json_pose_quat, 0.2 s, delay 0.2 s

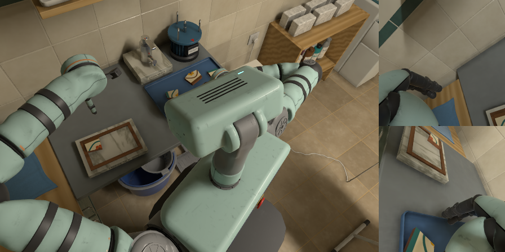R 306 -308 96, 1 0 -100, 84 55 0, 81, tips 13 -10 103, 18 89 104, 3 90 105. L 441 42 398, 0 0 -100, -100 0 0, 81, tips 13 10 103, 18 -89 104, 3 -90 105. Base. Camera -48 248 1016, 29 -45 -84, -79 -61 5
{"right": {"position": [0.306, -0.308, 0.096], "rotation": [0.002, 0.476, 0.879, 0.001], "gripper": 0.081, "thumb": [0.013, -0.010, 0.103], "index": [0.018, 0.089, 0.104], "middle": [0.003, 0.090, 0.105]}, "left": {"position": [0.441, 0.042, 0.398], "rotation": [0.001, 0.707, -0.707, -0.002], "gripper": 0.081, "thumb": [0.013, 0.010, 0.103], "index": [0.018, -0.089, 0.104], "middle": [0.003, -0.090, 0.105]}, "base": [0.000, 0.000, 0.000]}

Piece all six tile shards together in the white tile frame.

{"right": {"position": [0.305, -0.307, 0.097], "rotation": [0.004, 0.476, 0.879, 0.002]}, "left": {"position": [0.438, 0.042, 0.399], "rotation": [0.000, 0.707, -0.707, 0.000]}, "base": [0.044, 0.002, 0.004]}
